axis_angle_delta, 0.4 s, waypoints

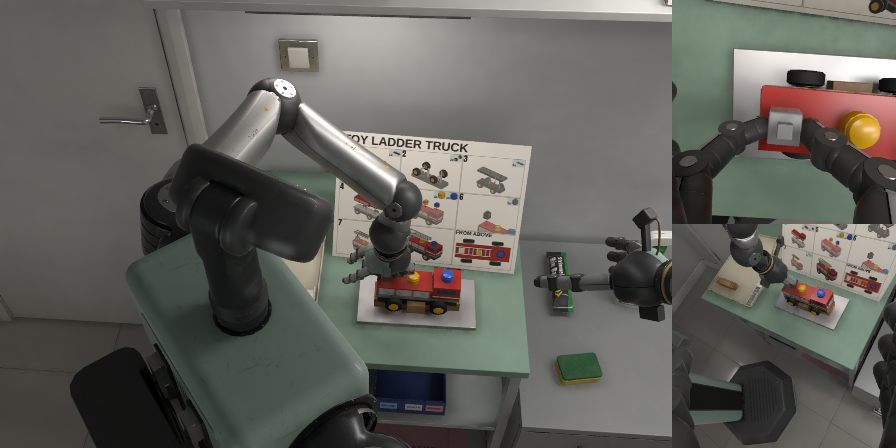R 550 -108 511, -9 78 -61, 97 -8 -24, 126, tips 0 -75 145, 23 74 147, 0 74 147, -23 74 147. L 487 284 110, 17 25 -95, 77 -63 -2, 15, tips 0 17 144, 23 -78 145, 0 -16 146, -23 -84 143. Base. Camera -109 -486 1443, 34 54 -77, 83 -55 -3

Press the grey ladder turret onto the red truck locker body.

right position: 0.0 0.0 0.0; rotation: 0.03 -0.97 -0.23 0.1
left position: 0.0 0.0 -0.1; rotation: -0.01 -0.99 -0.13 0.1; gripper: 0.0; thumb: 0.0 -1.9 -0.8; index: 0.0 0.0 0.0; middle: 0.0 2.9 -1.5; ring: 0.0 -0.4 -0.3
base: 0.0 0.0 0.0
